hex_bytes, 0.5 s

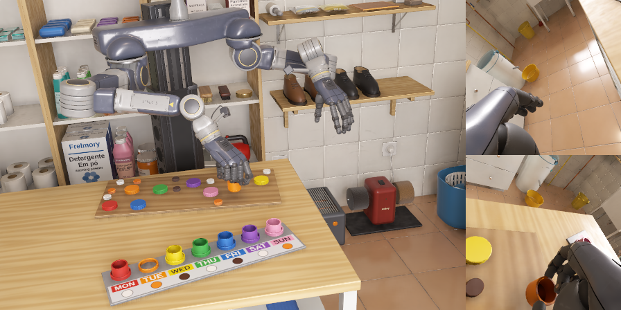R -39 647 1265, 0 100 0, 79 0 -61, 19, tips 17 23 107, 17 69 108, 6 44 69, -10 40 61, -21 40 55. L 254 579 1498, 0 100 0, -47 0 89, 96, tips 15 12 123, 21 -106 124, 4 -106 125, -13 -107 122, -28 -104 102. Base. Camera 691, -3 40 91, 100 7 0

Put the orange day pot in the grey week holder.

31886D74B806802A17F698008008008008008008008017C580280B7D97F580A7D48048017FE800800800000800800800800800800800800800800800800800800800800800800
